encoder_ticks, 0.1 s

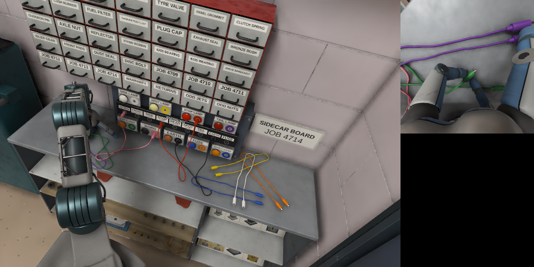R joints -44 7 51 67 3 57 22, 600 411 717, 7 2 -100, 98 20 7, 18, tips 0 -16 156, 123 0 138, 0 21 158, -124 0 138. Torso joints 436. Base. Camera -96 -232 1644, 70 12 -70, 30 -94 14
1551,2132,2633,2812,2079,2701,2300,18,0,-16,156,123,0,138,0,21,158,-124,0,138,436,0,0,2048

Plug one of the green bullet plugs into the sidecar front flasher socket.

1551,2132,2636,2815,2079,2698,2300,26,0,-25,160,124,0,138,0,20,158,-124,0,138,436,0,0,2048
